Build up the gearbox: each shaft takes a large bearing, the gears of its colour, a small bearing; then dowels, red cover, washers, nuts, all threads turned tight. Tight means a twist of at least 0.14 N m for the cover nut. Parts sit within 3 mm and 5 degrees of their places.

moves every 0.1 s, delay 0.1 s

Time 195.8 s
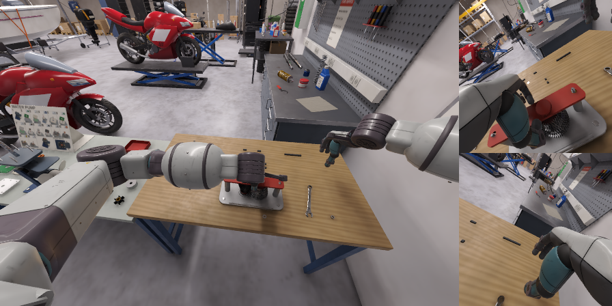C545 R610624370500600500529500596068t521513653i534602655m509602654e666541251 L529643348504600499486500401024t524472634i525411635m509444578e406591327

hold
hold
L500499501
hold
hold
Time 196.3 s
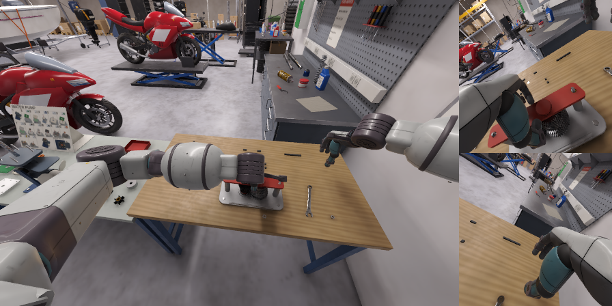C545 R610624370500600500529500596068t521513653i534602655m509602654e666541251 L528643347505600500486500401024t525472634i525411635m509444578e406591327

hold
hold
hold
L500500500t502484495i502516494
Lt501492498i501507498
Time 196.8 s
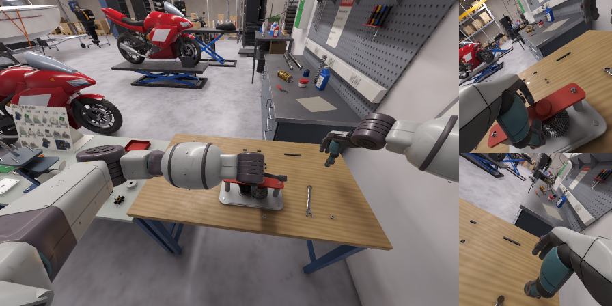C545 R610624370500600500529500596068t521513653i534602655m509602654e666541251 L528642348505600500486500401024t525472634i525411635m509444578e406591327

L500501500t500500499i500499500
Lt499501500
Li500499500
Lt500503500i500497500m500501504
Li499498500m500502508
